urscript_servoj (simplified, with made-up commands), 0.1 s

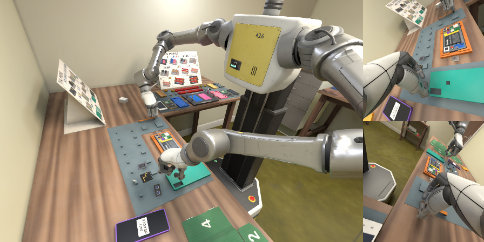R joints 33 75 -63 120 97 -41 -47, 436 -280 19, -8 3 -100, 11 99 2, 2, tips 17 37 123, 19 64 124, 7 47 80, -11 44 72. L joints 56 63 -88 119 47 -30 25, 547 160 54, 0 0 -100, -50 87 0, 1, tips 18 -38 122, 19 -64 124, 7 -47 80, -11 -44 71. Torso joints 735. Base. Camera 744 495 528, -45 -71 -54, -86 50 7
right: servoj([0.5771, 1.3083, -1.0982, 2.0983, 1.6925, -0.7202, -0.8139])
right: rq_move(250)
right: set_thumb([0.017, 0.037, 0.123])
right: set_index([0.019, 0.064, 0.124])
right: set_middle([0.007, 0.047, 0.080])
right: set_ring([-0.011, 0.044, 0.072])
left: servoj([0.9834, 1.1036, -1.5395, 2.0722, 0.8207, -0.5211, 0.4336])
left: rq_move(252)
left: set_thumb([0.018, -0.038, 0.122])
left: set_index([0.019, -0.064, 0.124])
left: set_middle([0.007, -0.047, 0.080])
left: set_ring([-0.011, -0.044, 0.071])
set_torso([0.735])
set_base([0.000, 0.000, 0.0000])

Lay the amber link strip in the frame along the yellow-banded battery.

right: servoj([0.5698, 1.3004, -1.1033, 2.0918, 1.6815, -0.7138, -0.8165])
right: rq_move(248)
right: set_index([0.018, 0.064, 0.124])
left: set_thumb([0.017, -0.038, 0.123])
left: set_index([0.018, -0.063, 0.124])
set_base([0.000, 0.000, 0.0002])
